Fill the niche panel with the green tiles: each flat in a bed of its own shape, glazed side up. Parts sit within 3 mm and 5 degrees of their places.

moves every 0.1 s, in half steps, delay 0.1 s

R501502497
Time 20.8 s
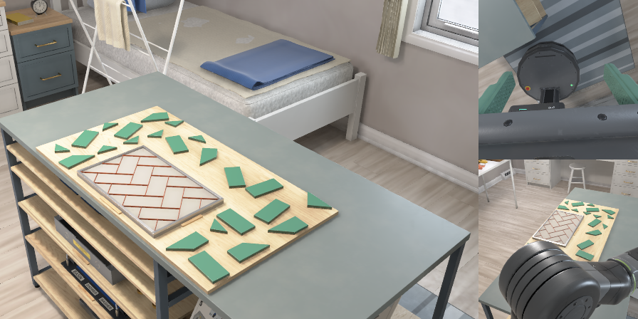C531 R682661575500600500593500536110e686575487

B500502501
B499507503
B497515505
R496500497 B495523508
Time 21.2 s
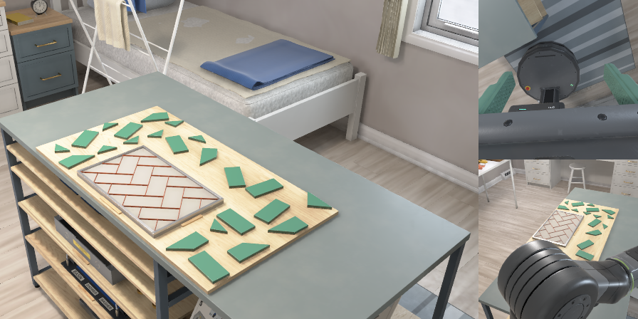C531 R679662574500600500593500537110e683575486

B494530510
B492536513
B491542515
B490548518
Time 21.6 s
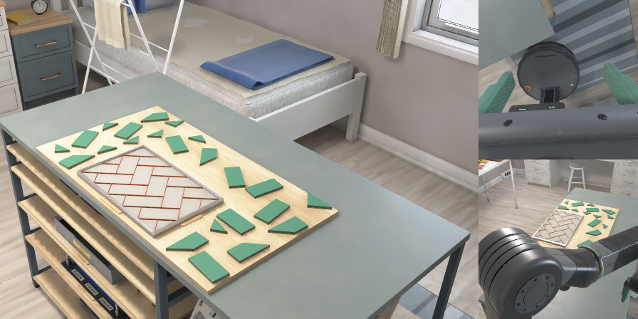C531 R662662565500600500592500540110e669575477

B489554520
B487559521
B486563523
B485566524
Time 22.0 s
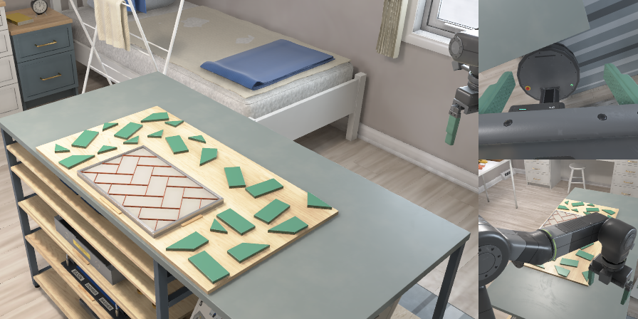C531 R634662548500600500589500546110e646575461

B485569525
B484571526
B484572526
B485571525
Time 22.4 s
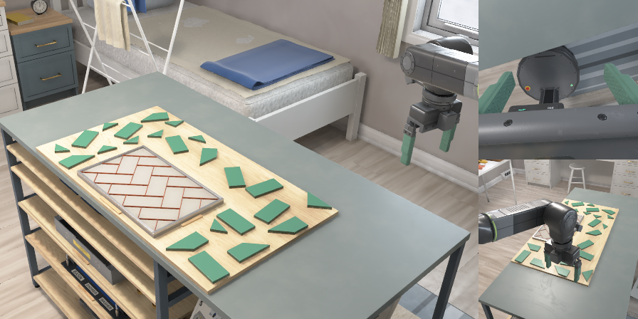C531 R597662525501600500585499553110e620576442

B485571525
B484569526
B484567525
B486565524
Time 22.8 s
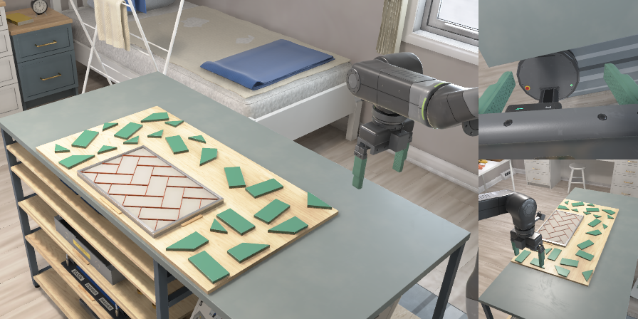C531 R570661500500600500581500559110e597575419

B487562522
B488557521
B489552519
B490547517
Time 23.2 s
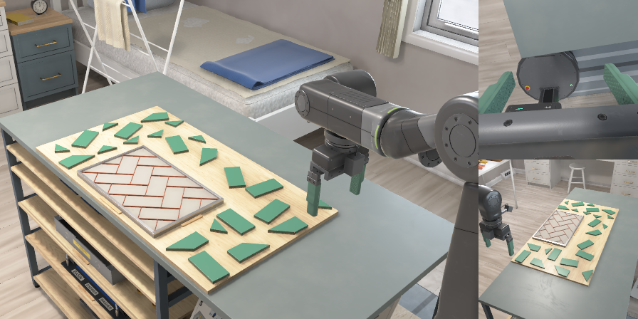C531 R547661478500600500577500564110e578575399

B491540515
B493532512
B496526510
B496521507
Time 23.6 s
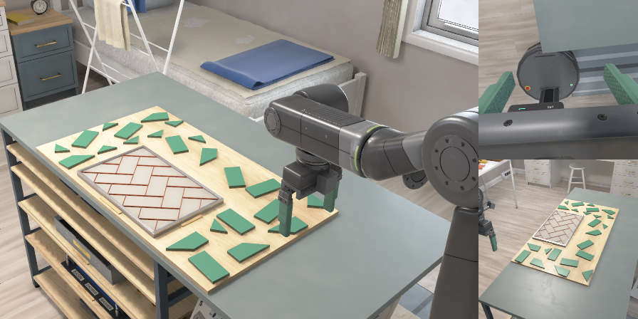C531 R533662465500600500575500567110e567575384

B497513505
B499506502
hold
hold
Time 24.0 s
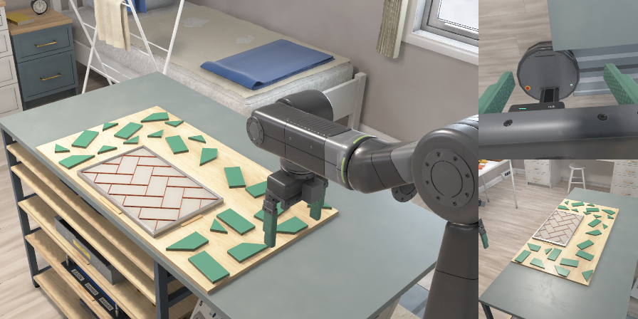C531 R530662461500600500574500567110e565575380

hold
hold
hold
B501502498
B503506494
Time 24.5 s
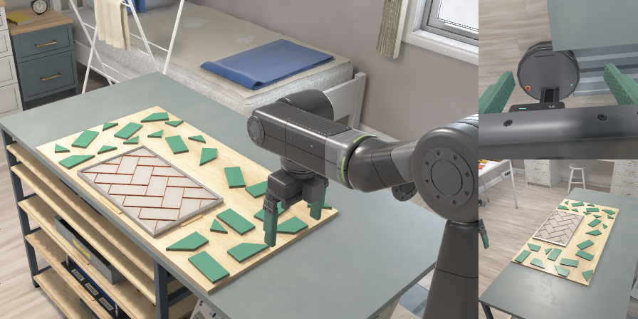C531 R530662462500600500574500567110e565575381

B506510490
B509514486
B512518482
B514522478
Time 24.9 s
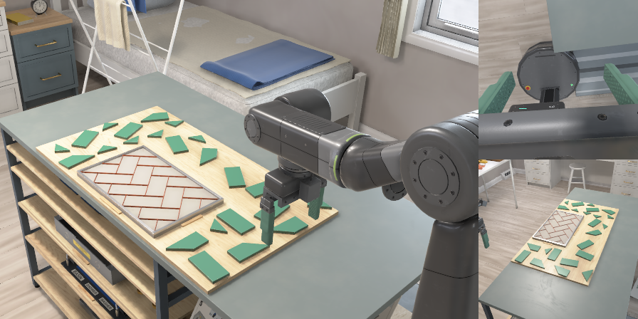C531 R528662463500600500577500564110e559575380

B516525474
B518529470
B521533467
B524537463
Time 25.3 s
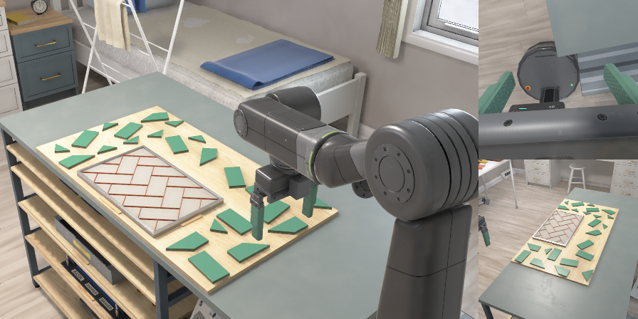C531 R524662465500600500582500557110e548575380

B526539460
B528542456
B530545453
B532548450
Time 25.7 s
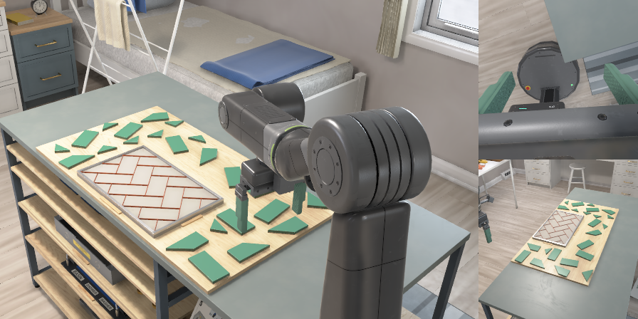C531 R518662470500600500589500546110e531575383

B534551448
B536553446
B537555443
B538557441
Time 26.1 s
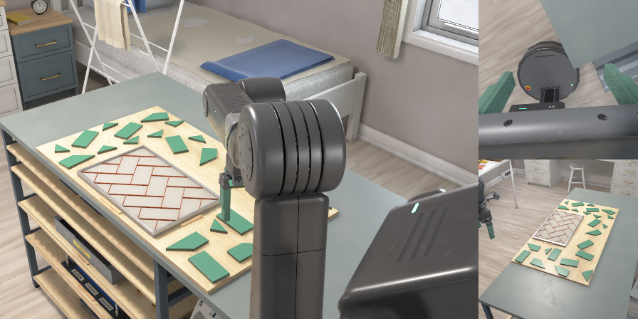C531 R511662476500600500595500532110e510575388

B540559439
B541560438
B542561436
B542562435
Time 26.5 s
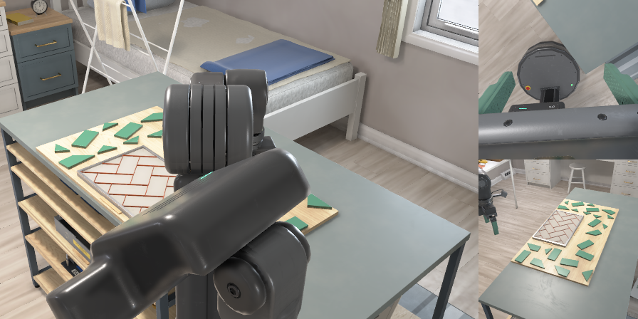C531 R505662485500600500599500514110e488575399

B543562435
B544563435
B544563434
B544563433
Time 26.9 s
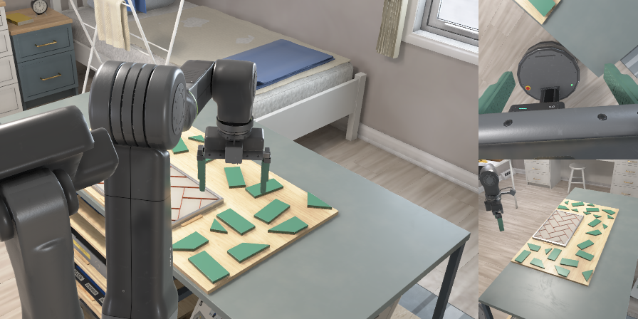C531 R501662494500600500600500497110e472575410

B543563434
B543563435
B542562436
B542561437
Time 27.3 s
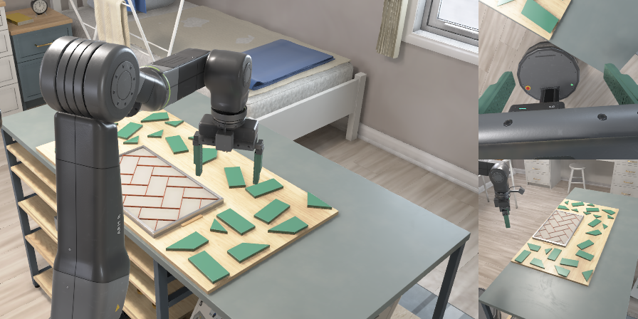C531 R498662506500600500597500475110e450575433

B541559438
B539558439
B538556441
B537555444
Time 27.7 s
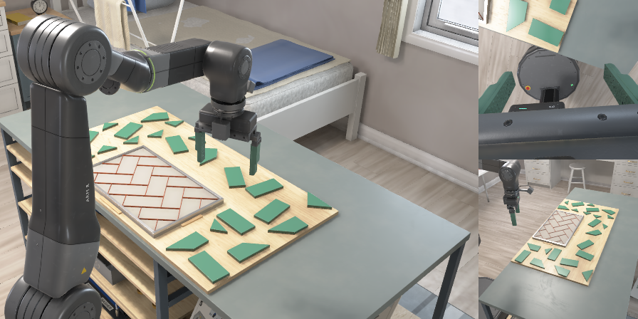C531 R498662517500600500591500458110e437575453

B535552446
B533550448
B531547451
B530545454
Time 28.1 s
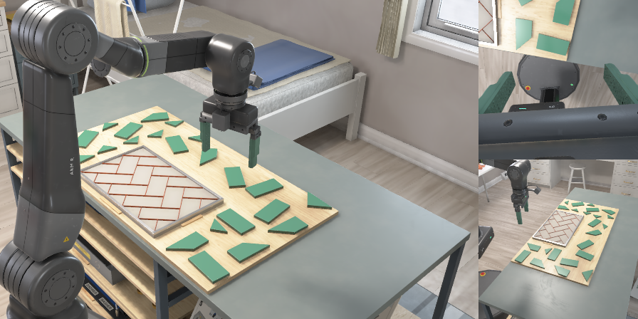C531 R500662526500600500583500444110e430575472

B528542457
B525539461
B523535464
B521532467
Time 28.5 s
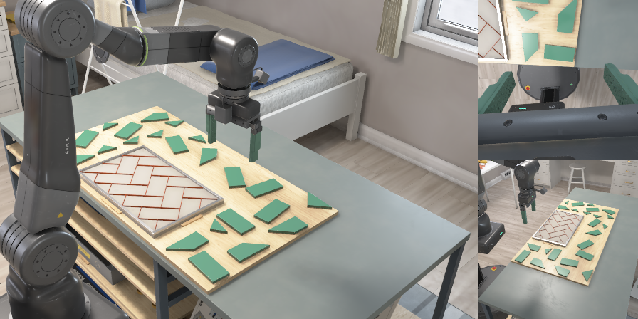C531 R501662532500600500577500436110e426575485

B518528471
B515524475
B513521479
B511517483
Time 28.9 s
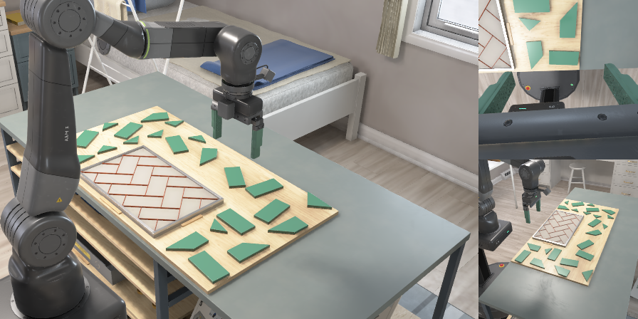C531 R503662537500600500571500429110e424575498

B508513487
B505509491
B503505495
hold
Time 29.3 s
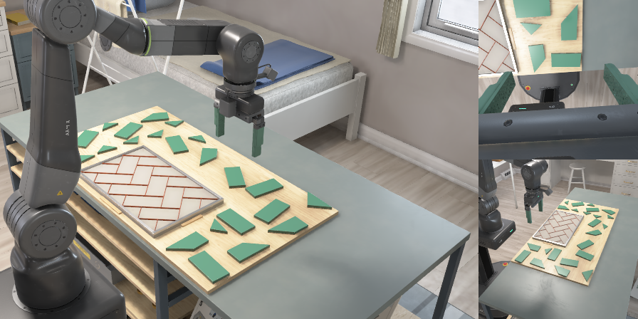C531 R504662538500600500569500427110e424575502

hold
hold
hold
hold
E492501
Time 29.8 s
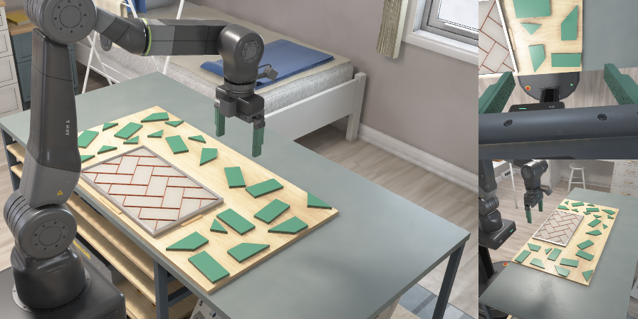C531 R504662538500600500569500427110e424575502

E469503
E440505
E419506
E419506
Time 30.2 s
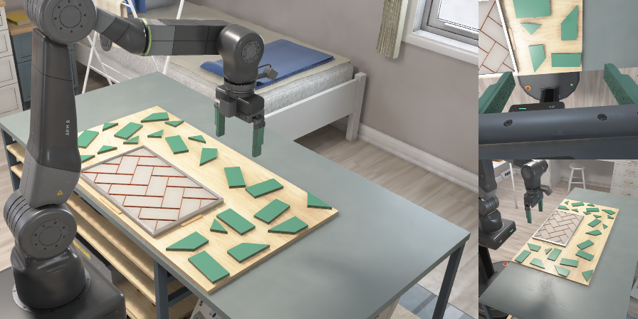C531 R504662538500600500569500427110e424575502

E441505
hold
hold
hold
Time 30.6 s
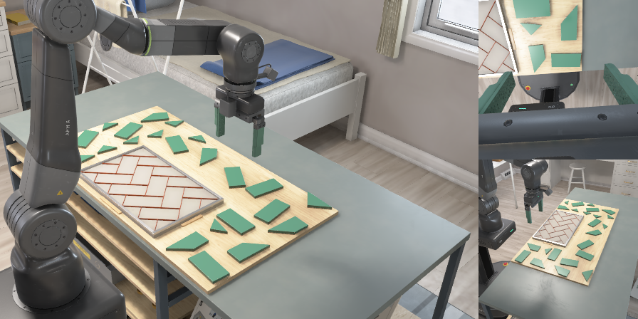C531 R504662538500600500569500427110e424575502

hold
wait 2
R493502511500496500460
R484508525500492500460
R473520550500486500460
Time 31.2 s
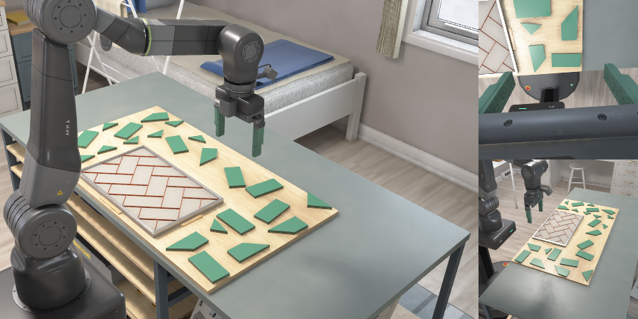C531 R504662539500600500569500428110e424575502

R463532572500480500466
R450552595500472500500
R444568612500468500500
R439578620502466499500
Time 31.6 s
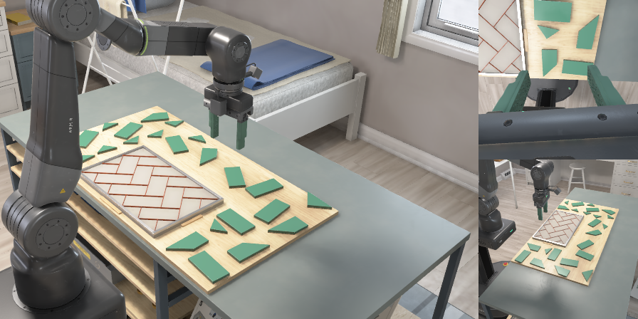C531 R495671556500600499581500441062e425577511

R437586621502466499500
R439592620502464499500
R443594618501466502500
R448584603501470502500
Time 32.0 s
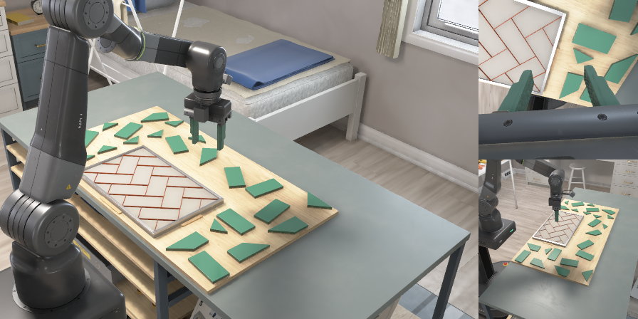C531 R482690582501600499593499464062e428583529

R456572585503476501500
R470550556503482501500
R482530533502490499500
R494512513502496499500
